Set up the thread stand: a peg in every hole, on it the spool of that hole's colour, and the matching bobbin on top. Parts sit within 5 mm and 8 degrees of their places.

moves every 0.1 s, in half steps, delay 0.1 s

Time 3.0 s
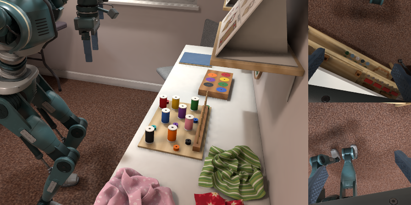C531 R451576457499600500502500400110e392517412 L441568546500600501498499600110e428525620

hold
B503498495
B511494483
B522487467
B532480452
B539474440
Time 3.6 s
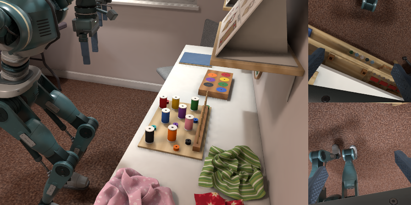C531 R452576448500600500496500400110e391517408 L448567538500600500504500600110e436525614

B544471432
B545470429
B545471430
B540474437
B534478447
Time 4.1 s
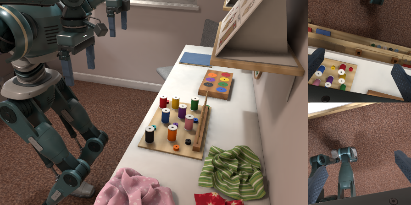C531 R452576410500600501471501404110e382517388 L470568498500600501529499596110e476525576

B525484460
B514491477
hold
hold
hold
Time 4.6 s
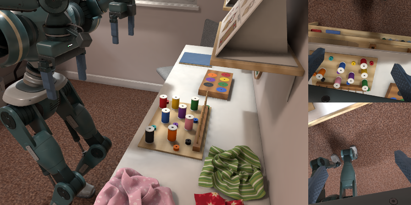C531 R448576395500600501462501408110e376517378 L475568481500600501538499592110e493525553

hold
hold
hold
hold
R500502500 L500502500
R500510500e500510500 L500510500e500510500
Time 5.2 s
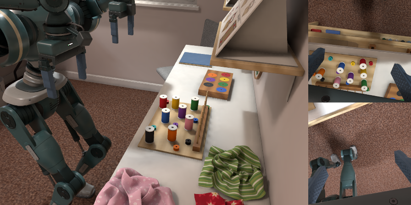C531 R448576396500600501462500408110e376517378 L475568482500600501538499593110e492525554

R500522500e500522500 L500522500e500522500
R500534500e500536500 L500534500e500534500
R500546500e500542500 L500544500e500544500
R500556500e501548498 L500556500e502550501
R500552500e501546498 L500554500e502548501
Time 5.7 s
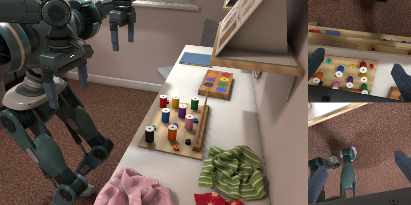C531 R448585396500600501462500408110e376524378 L475576481500600501538499593110e493532554

R500546500e501544498 L500546500e502544501
R500538500e500540500 L500538500e500540500
R500540500e500540500 L500540500e500540500
R500538500e499540502 L500538500e500540500
R500540500e500542500 L500540500e500542500
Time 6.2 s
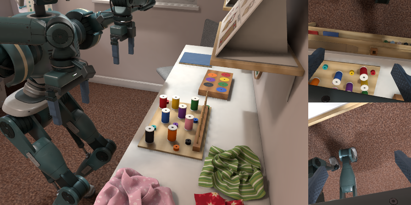C531 R448597396500600501462500408110e376535378 L475588482500600501538499593110e493544554

R500540500e500542500 L500540500e500540500
R500540500e500542500 L500540500e500540500
R500540500e500540500 L500540500e500540500
R500540500e500540500 L500540500e500540500
R500540500e500540500 L500540500e500540500
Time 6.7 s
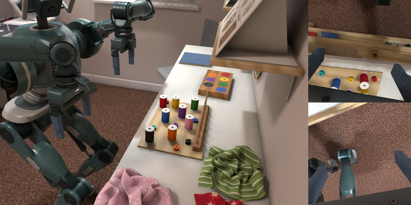C531 R448608396500600501462500408110e376546378 L475599482500600501538499593110e493555554

R500540500e500540500 L500538500e500540500
R500534500e499538502 L500534500e498538499
R500524500e499534504 L500526500e496532499
R500510500 L500512500
hold
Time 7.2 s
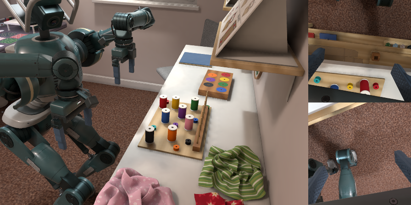C531 R448616396500600501462501408110e376556378 L475608482500600501538499593110e493565554

hold
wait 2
R500502500
L500500500500498500500
L504502499498494499500
L509502499499488497500
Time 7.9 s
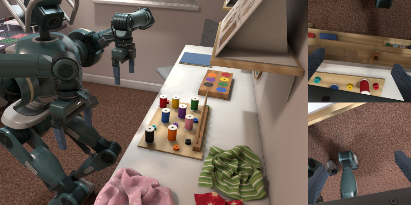C531 R448616396500600501462500408110e376557378 L475608482500600501538499593110e492565554

L511504498497482495500
L516504495496476494500e501506503
L523504495494468494500e503508505
L527504494492460493500e503508505
L530504493490454492500e502504507
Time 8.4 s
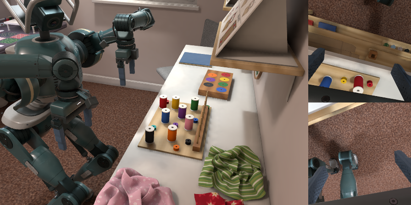C531 R448616396500600501462501408110e376557378 L479608481505600498519501598110e493566555

L534506493488448492500e502506507
L539506492486444491500e503508510
L542506493484440490500e503508510
L544504494482436490500e502506511
L546502495478432490500e500506513
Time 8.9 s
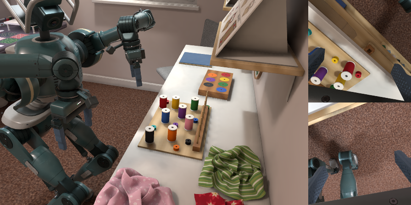C531 R448616396500600501462500408110e376557378 L488610479515598491472513595110e493567557

L551502494475428492500e502508513
L553500495472426490500e502508513
L552500496471428492500e502508513
L553498499467428493500e501510515
L553496499464428494500
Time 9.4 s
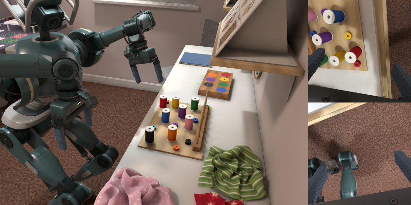C531 R448616396500600501462500408110e376557378 L502610477531594484423535554110e494569561

L551496500462430494500
L552494503461430495500
L549494504459434497500
L549492504459436497500
L545492505459440497500
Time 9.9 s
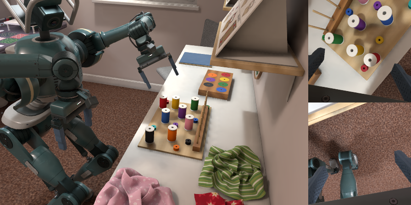C531 R448616396500600501462500408110e376557378 L516608477548585478413546484110e494572565

L543492504459444497500e500506513
L540492505458448499500e497502514
L536490506461454497500
L533490507463458498500
L530492506465464499500
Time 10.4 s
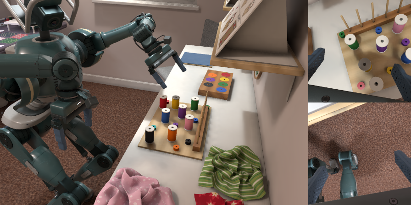C531 R448616396500600501462501408110e376557378 L527606479562575476436530430110e494574568

L526492505467468497500e499502510
L521492505471472499500e497498508
L518492504477478501500e498500506
L515496505481482500500e500506506
L511496504485486499500e501504504
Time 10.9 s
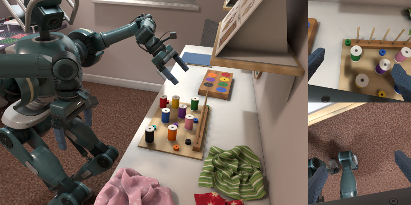C531 R448616396500600501462500408110e376557378 L533604480570567474459508409110e494575570

L508498503490490499500e499500502
hold
L500500500498500499500
hold
L500500500
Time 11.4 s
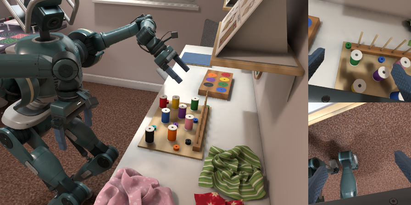C531 R448616396500600501462501408110e376557378 L535603481572564474466500406110e494575571

hold
L503502499500500500460
L510510497500500500460
L519524494500500500460
L535542489500500500460
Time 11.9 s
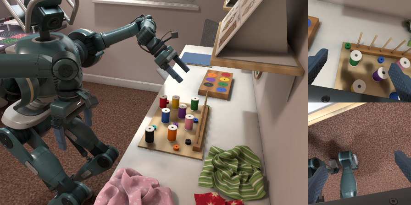C531 R448616396500600501462500408110e376557378 L536604480572564473465500406096e494576570

L548552482500500500460
L556556479502500501460
L554550478500500500460
L541534484500500500464
L524520491
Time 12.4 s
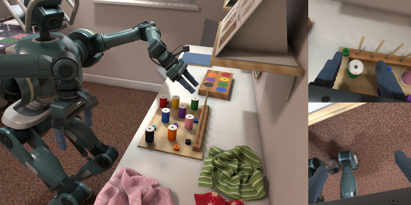C531 R448616396500600501462500408110e376557378 L548617476572565474466500406051e497583565

L510508497
hold
hold
hold
hold
R488508485 L512510496
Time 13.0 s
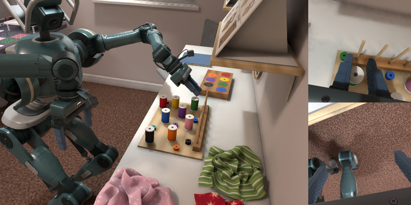C531 R448616396500600501462500408110e376557378 L551619475572565474466500406024e498584563

R476518471 L527520490
R465526459 L532530486
R460530450 L532528487501500498493e505510480
R453532444 L526524492e503506484
R452534442 L519516494
